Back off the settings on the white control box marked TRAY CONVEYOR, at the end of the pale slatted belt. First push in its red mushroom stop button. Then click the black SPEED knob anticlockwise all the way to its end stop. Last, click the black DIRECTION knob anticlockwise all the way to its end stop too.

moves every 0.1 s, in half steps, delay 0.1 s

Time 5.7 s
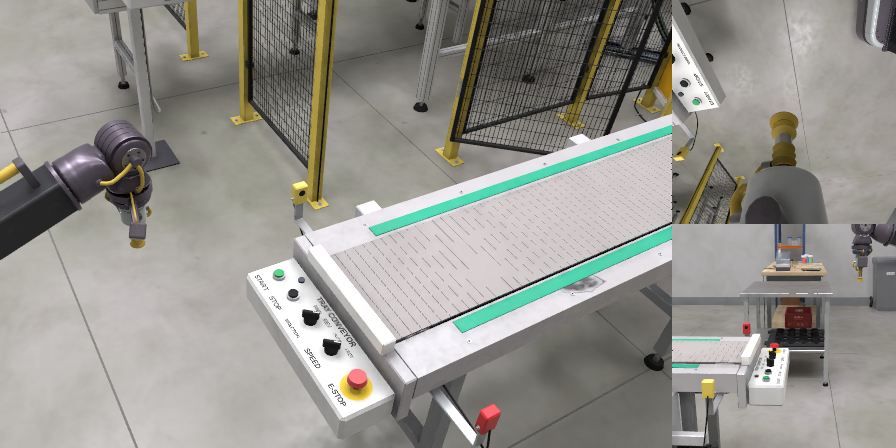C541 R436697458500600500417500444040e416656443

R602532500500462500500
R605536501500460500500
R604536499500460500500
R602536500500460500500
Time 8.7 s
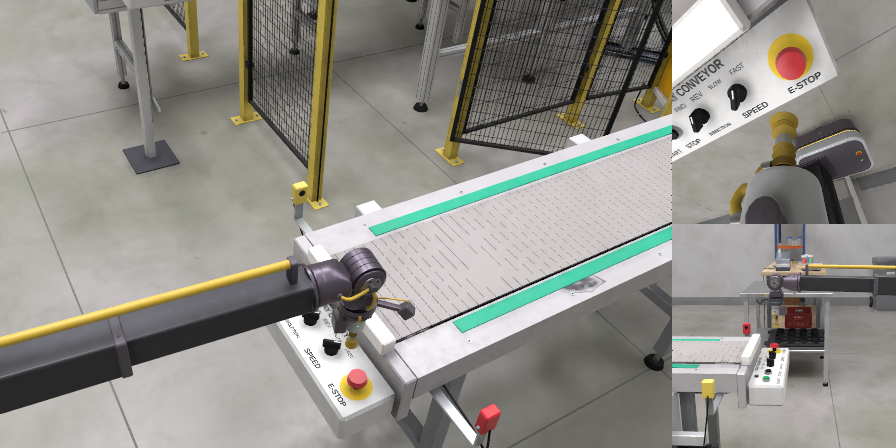C541 R530753455500600500521500402040e508705444

R518578492
R510564494
R505550497
R502538499
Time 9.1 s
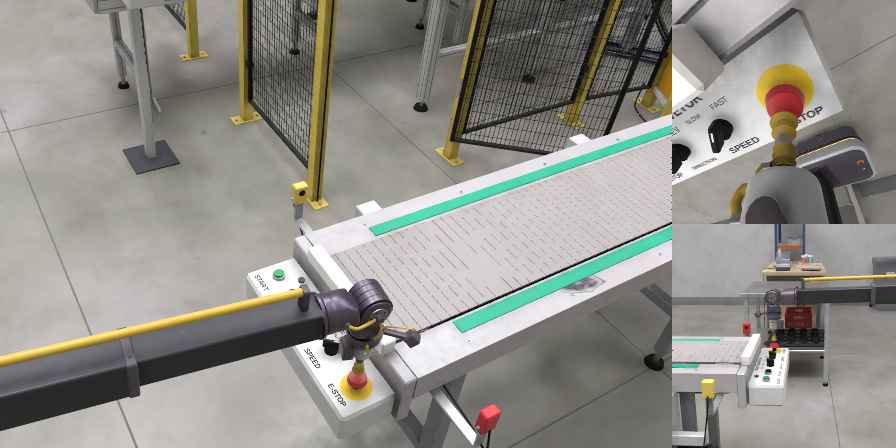C541 R535770453500600500521500402040e512721443

R500534500
R499530498
R499528498
R500522500
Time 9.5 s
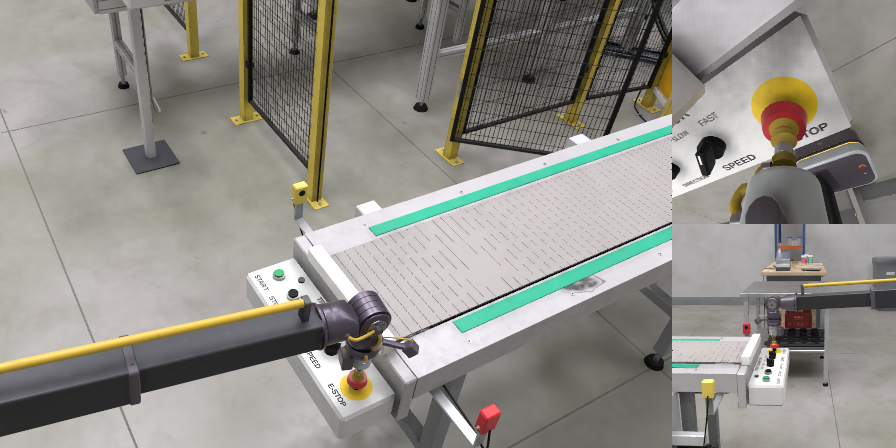C541 R535776453500600500521500402040e512725443

hold
hold
R500490500
R497470502
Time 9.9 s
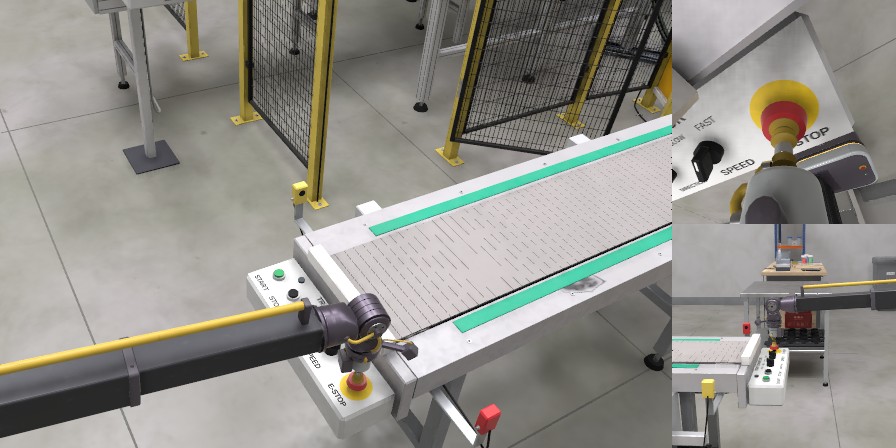C541 R535777453500600500521500402040e512727443

R490456515
R481454532
R469466553
R458478571
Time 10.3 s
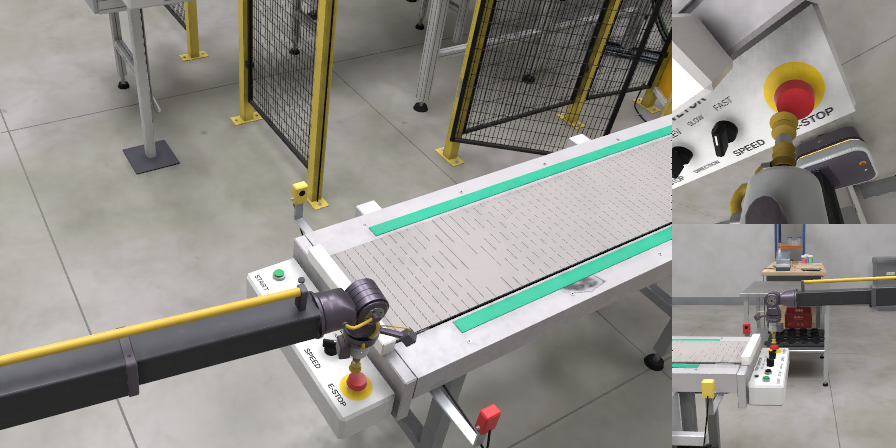C541 R532769457500600500521500402040e510720445

R453492578
R458504571
R469516553
R479524535
